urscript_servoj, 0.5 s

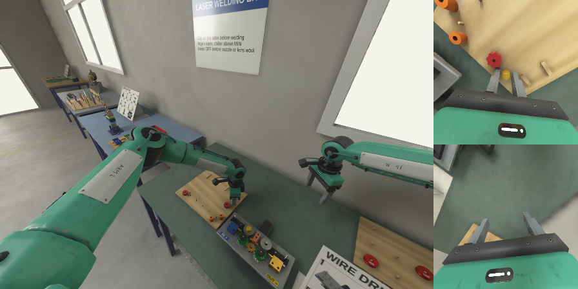R joints 103 40 -115 90 -80 74 -64, 647 -247 191, 0 0 -100, 93 37 0, 78. L joints 90 15 -122 75 99 -58 -19, 649 74 24, 0 -1 -100, 98 22 -1, 27. Torso joints 738. Base. Camera 143 22 689, 81 22 -55, 26 -96 0
servoj([1.8008, 0.6935, -2.0074, 1.5753, -1.3968, 1.2864, -1.1255]) # right
rq_move(74) # right
servoj([1.5663, 0.2594, -2.1352, 1.3174, 1.7304, -1.0154, -0.3351]) # left
rq_move(193) # left
set_torso([0.738])
set_base([0.000, 0.000, 0.0000])

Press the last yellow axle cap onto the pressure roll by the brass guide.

rq_move(234) # left
set_base([0.000, 0.000, -0.0001])
